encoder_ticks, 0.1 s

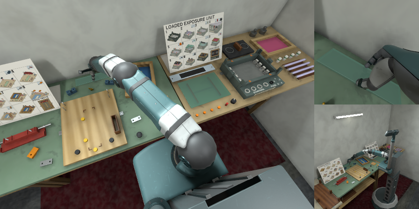R joints -22 76 48 16 27, 778 324 2, 0 30 -95, 100 1 0, 24, tips 15 19 124, 14 73 125, 6 44 63. Torso joints 695. Base. Camera 2 149 766, 47 -18 -87, -35 -94 0
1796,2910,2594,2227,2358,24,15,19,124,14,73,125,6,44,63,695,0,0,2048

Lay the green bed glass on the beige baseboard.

1798,2900,2604,2229,2358,10,18,47,116,19,45,116,6,44,63,695,0,0,2048
